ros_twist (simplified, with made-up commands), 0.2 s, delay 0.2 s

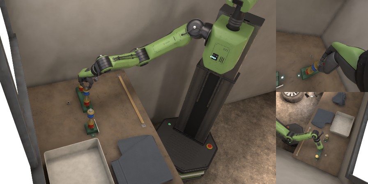R 541 -546 983, 0 2 -100, 15 -99 -2, 10, tips 15 30 124, 16 64 125, 7 46 65, -10 42 58. Base. Camera 1356 154 2109, -62 -29 -73, -53 84 11

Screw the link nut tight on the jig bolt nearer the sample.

twist: {linear: {x: 0.000, y: 0.000, z: 0.000}, angular: {x: 0.00, y: 0.00, z: 0.00}}
gripper: {position: 0.000}
thumb: {thumb_x: 0.003, thumb_y: 0.022, thumb_z: 0.000}
index: {index_x: 0.004, index_y: -0.023, index_z: 0.000}
middle: {middle_x: 0.000, middle_y: 0.000, middle_z: 0.007}
ring: {ring_x: 0.000, ring_y: 0.000, ring_z: 0.010}
cmd_vel: {linear: {x: 0.000, y: 0.000}, angular: {z: 0.00}}
